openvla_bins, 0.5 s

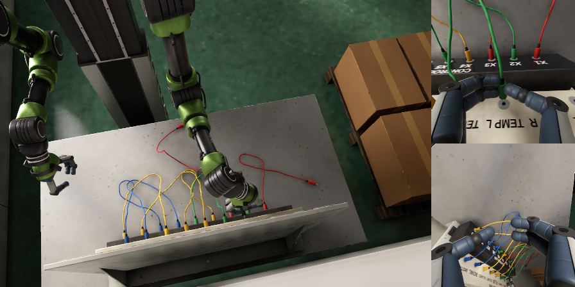R -488 118 1127, 25 41 88, 15 -91 38, 24, tips 0 -21 129, 12 20 131, -12 20 130. L 93 226 1148, 4 55 83, 100 -7 0, 4, tips 0 9 126, 12 -12 130, -12 -12 131. Base. Camera 2153, 0 -38 -93

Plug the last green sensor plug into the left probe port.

128 128 128 128 128 128 49 128 128 128 128 128 128 128 128 128 130 135 125 125 129 128 0 128 128 128 128 128 128 128 128 128 128 128 128
